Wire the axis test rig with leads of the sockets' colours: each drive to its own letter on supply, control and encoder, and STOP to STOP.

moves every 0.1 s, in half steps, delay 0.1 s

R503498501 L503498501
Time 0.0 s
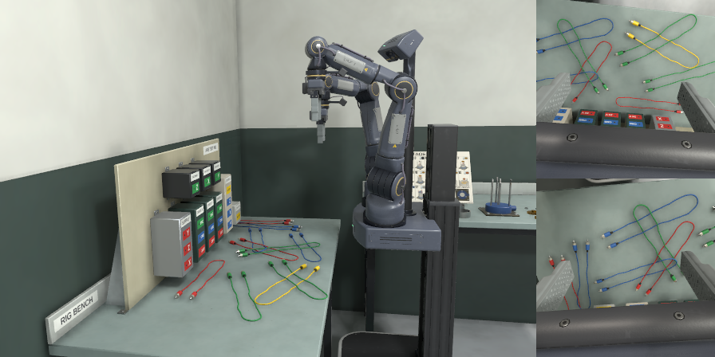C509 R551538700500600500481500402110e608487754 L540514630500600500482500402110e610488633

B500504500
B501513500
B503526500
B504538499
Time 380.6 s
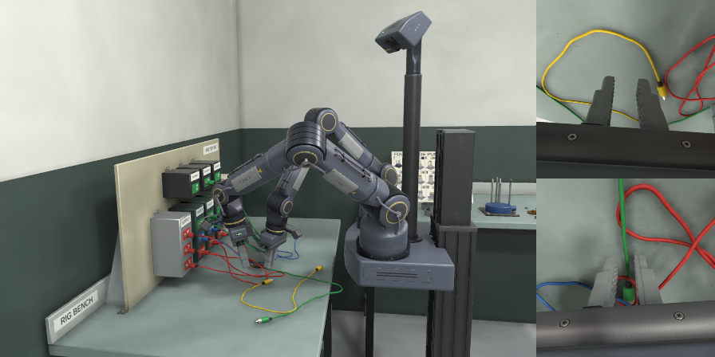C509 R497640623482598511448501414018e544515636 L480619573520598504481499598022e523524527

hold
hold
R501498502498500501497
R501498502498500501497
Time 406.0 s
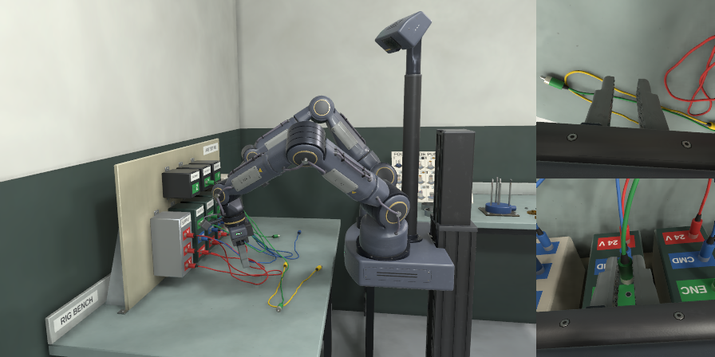C509 R461601676464593507481500402014e549505678 L480618573520598504481500598022e523524527

hold
R503498501
hold
R499498503
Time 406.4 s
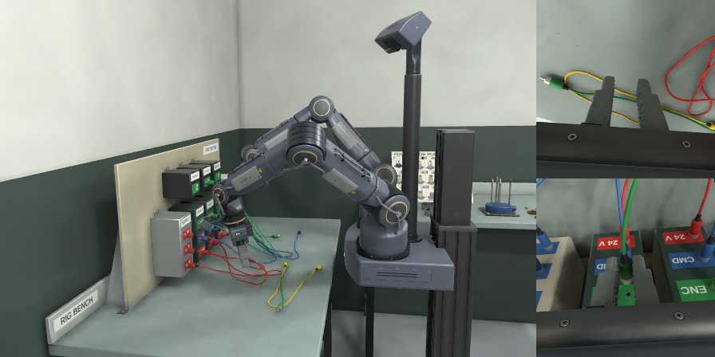C509 R461601676464593507481500402014e549505678 L480619573520598504481500598022e523524527

R487496504
R475496508
R473496508
R479498507
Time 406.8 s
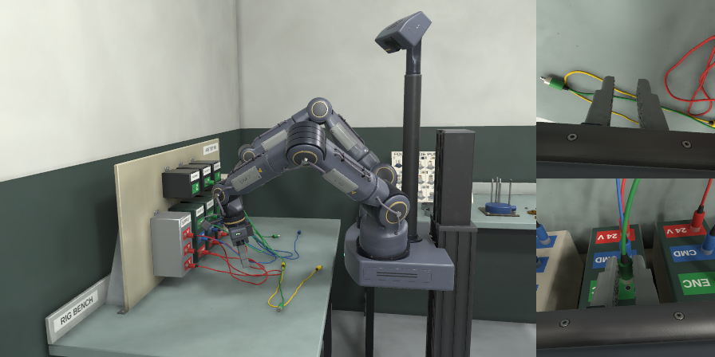C509 R457601677465593507481500402014e546508678 L480619573520598504481500598022e523524527

R483498505
R482496503
R476496505
R475498506501500504500
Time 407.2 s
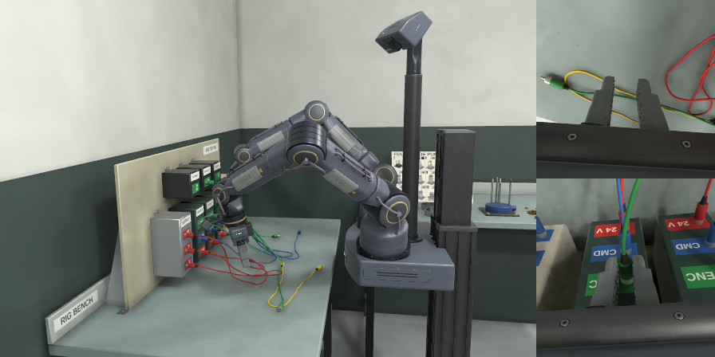C509 R454601677466594507481500402014e544510678 L481618573520598504481500598022e523524527

R477498507
R485498505
R495498504
R503498501
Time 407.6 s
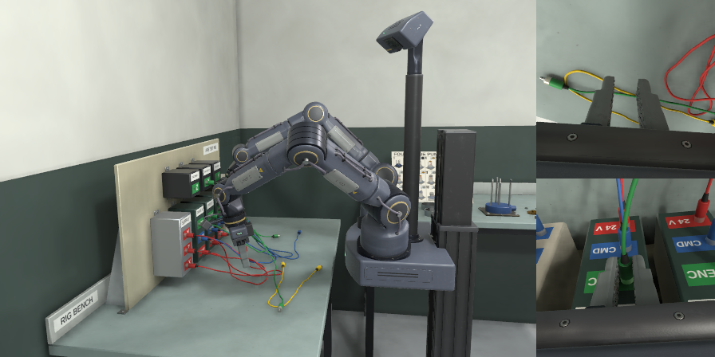C509 R453601678466594507481500402014e543511678 L481619573520598504481500598022e523524527

hold
R503496501
hold
hold
R502496499500500500520
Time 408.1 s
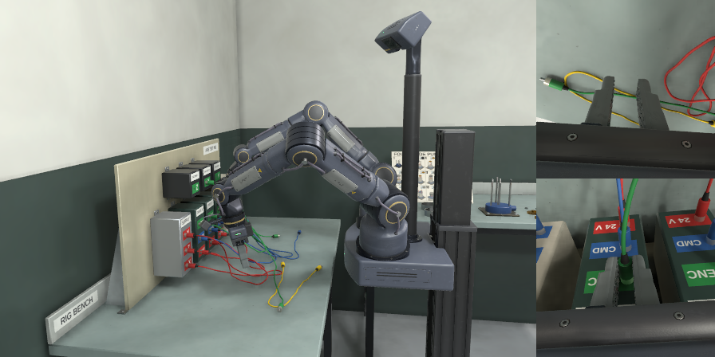C509 R453601678465593507481500402014e544510678 L480619573520598504481500598022e523524527

hold
hold
hold
hold
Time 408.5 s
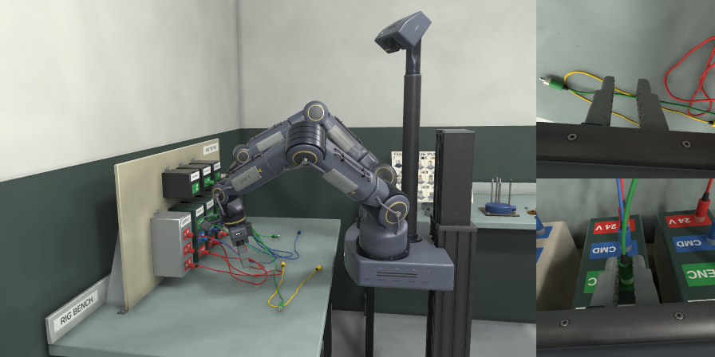C509 R453601678465593507481500402019e544510678 L480619573520598504481500598022e523524527

hold
R507494502 L503500501500496500512
R527472498 L502500499499480498500
R549450497 L502500499501462497500
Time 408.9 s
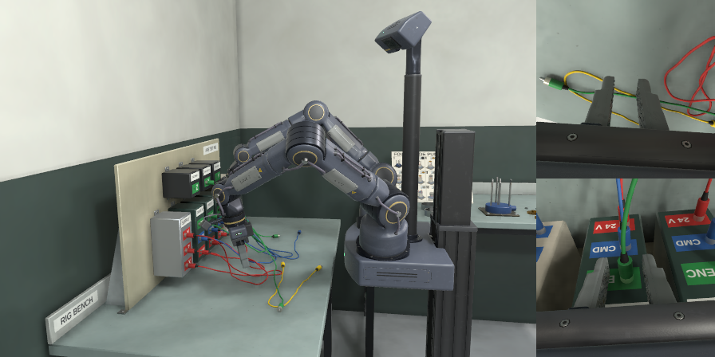C509 R454599678465593507481500402034e547508678 L480619573520598504478500598022e523524527

R574438510499500498500 L501502497502444499500
R586444534498500494500 L499504498502432499500
R586474567500500492500 L499502498501424497500
R578510595500500492500 L499504498501424497500e515492489
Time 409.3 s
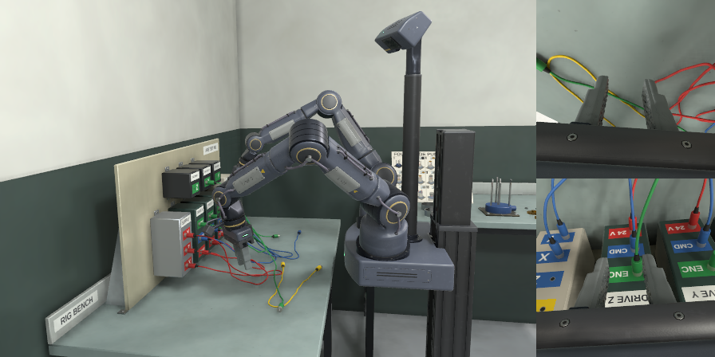C509 R470588682467594506481500402034e562498684 L480620572518597514439500579034e526521526

R571528608498500492500 L497504497502422499500
R567530607498500494500 L497504497504424499500
R568532611500500494500 L496504495504420499500
R567532609500500492500 L496504495504420499500
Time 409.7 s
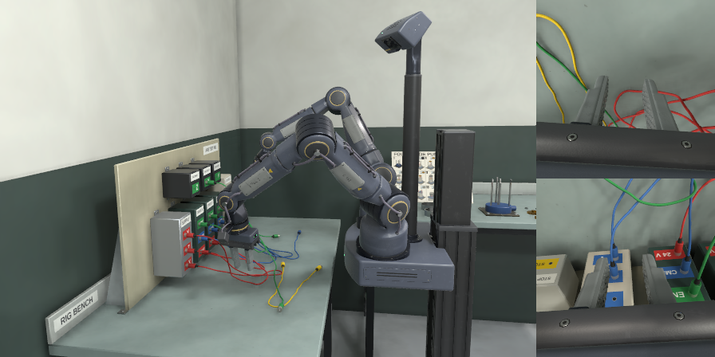C509 R483593701471596505481500402034e568498692 L479621571509597522408500539034e529519525

R566530605498500492500 L498502494504424499500
R564530606498500494500 L501504491503424501500
R563530600500500494500 L503504491503422501500
R557526589500500494500 L505504490504422501500
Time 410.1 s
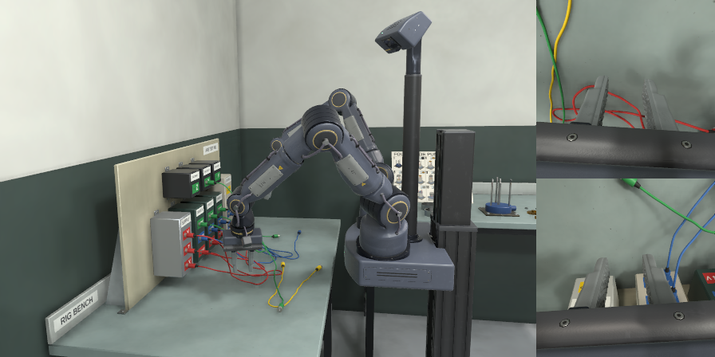C509 R499601727476597504481500402034e574500702 L479622570493596525403500474034e535512528

R544520568 L509504489503422501500
R532514549499500498500 L513504488503420501500
R516506524499500498500 L514502485503420501500
L518504484503424501500
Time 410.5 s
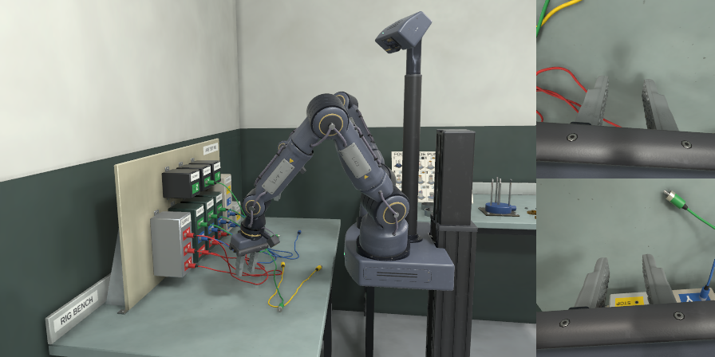C509 R507605740479598504481500402034e575502706 L480623568480596520429500430034e537506534

R502498499 L522506483501422502500
L526506482501420502500
L529504480501422502500
L533504479501422502500
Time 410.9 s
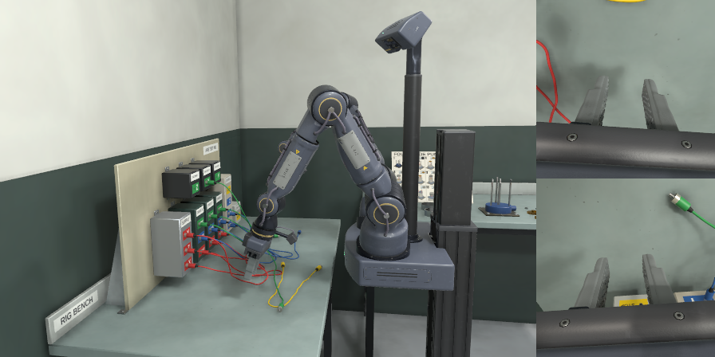C509 R507605741480598504481500402034e575502707 L484624564471595506480500402034e539500550

L535504479499422504500
L539504477499420503500
L539504477499420503500
L541504477497420503500
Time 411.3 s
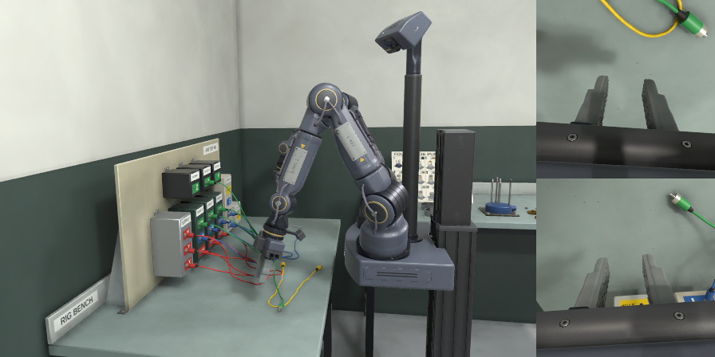C509 R508605741480598504481500402034e575502707 L493625559471595486544501410034e540498578

L541504477496424501500
L542506479498424501500
L538506482498428501500
L535504485498436501500
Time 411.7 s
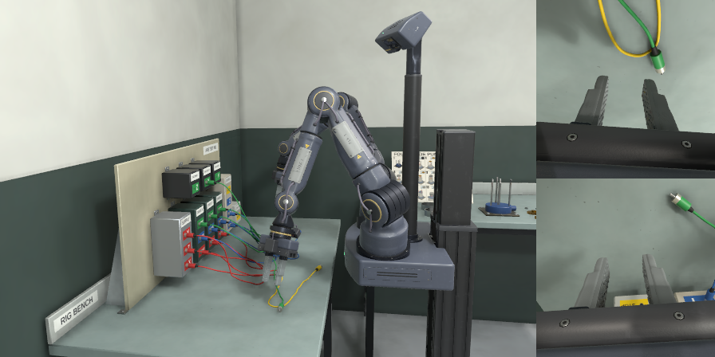C509 R508605741480598504481500402034e575502707 L500626555480594472582500443034e541501592

L529502487498450501500
L522502489498464501500
L511502495500482500500
L506500498500494500500
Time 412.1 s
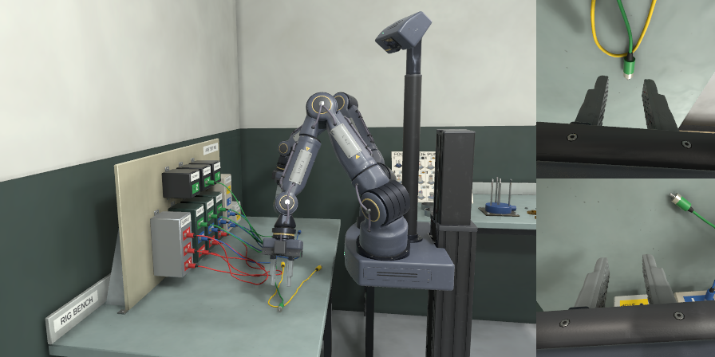C509 R507605741480598504481500402034e575502707 L506627553493593465598500481034e541506601

hold
hold
L501500497
hold
R501498496 L501500496
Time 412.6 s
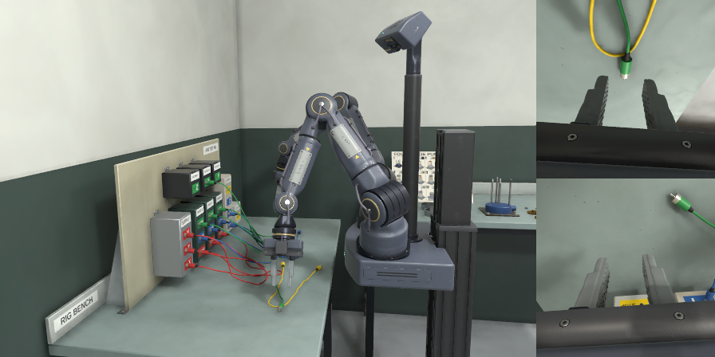C509 R507605741480598504481500402034e575502707 L507627553493593464598500482034e541506601

L501500496
hold
hold
L500522494
